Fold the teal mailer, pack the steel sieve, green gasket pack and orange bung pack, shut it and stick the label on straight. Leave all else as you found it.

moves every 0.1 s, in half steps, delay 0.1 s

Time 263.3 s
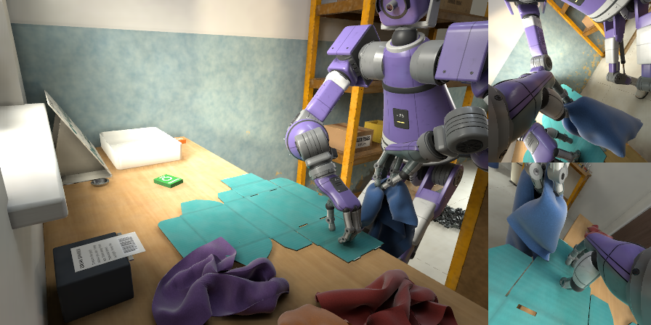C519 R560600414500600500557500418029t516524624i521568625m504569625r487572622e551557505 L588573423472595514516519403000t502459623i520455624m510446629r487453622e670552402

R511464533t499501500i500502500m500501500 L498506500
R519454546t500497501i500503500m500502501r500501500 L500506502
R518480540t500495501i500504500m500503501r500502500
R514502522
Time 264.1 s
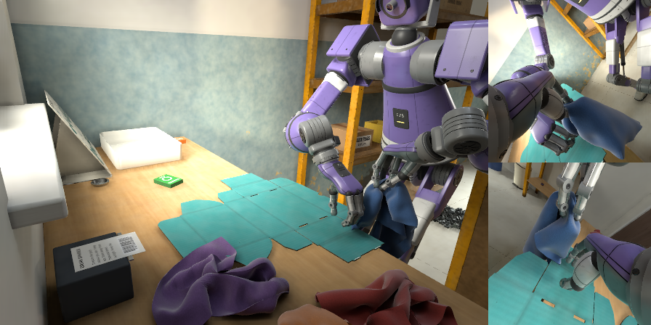C519 R563594423500600500557500418037t515521625i521573625m504572626r487574622e549560513 L587574423472595515516520403000t502459622i520455624m510446629r487453622e670552402

hold
hold
hold
hold
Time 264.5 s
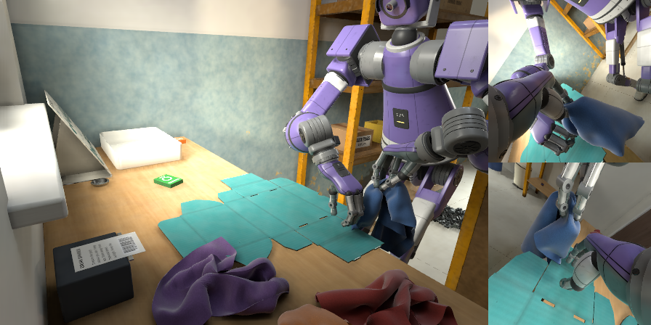C519 R563594423500600500557501418037t515521625i521573625m504572626r487574622e549560513 L587574423472595515516520403000t502459622i520455624m510446629r487453622e670552402

hold
hold
hold
hold
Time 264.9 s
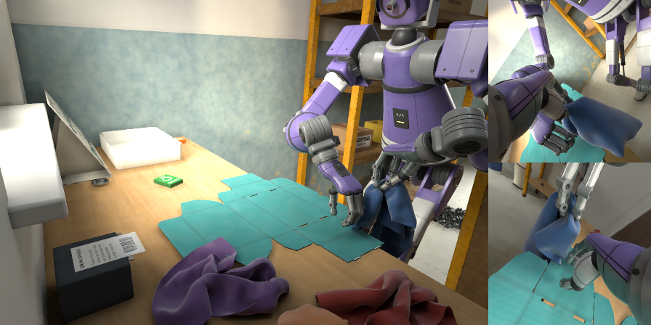C519 R563594423500600500557500418037t515521625i521573625m504572626r487574622e549560513 L587574423472595515516520403000t502459622i520455624m510446629r487453622e670552402

R502500500 L498498498
R502500498 L495496497
R502500498 L495494497
R502500498 L495492495
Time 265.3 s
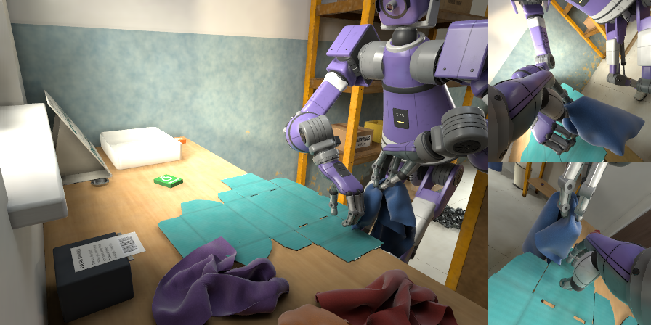C519 R564594423500600500557500418037t515521625i521573625m504572626r487574622e550560513 L587573423472595515516520403000t502459622i520455624m510446629r487453622e669552402

R502498498 L495490495
R502498498500502500500 L493492495
R501498496 L493492495
R503500495 L493492495
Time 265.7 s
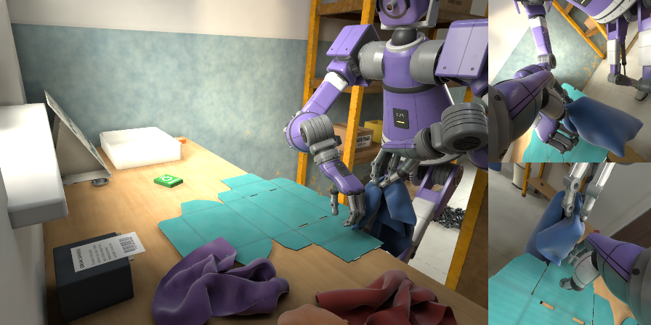C519 R564593422500600500556500417037t515521625i521573625m504572626r487574622e550559512 L585571421472595515516520403000t502459623i520455624m510446629r487453622e667551401

L495492495
R502500498 L495492495498498500500
R502498498 L493492495
R502498498 L493492495
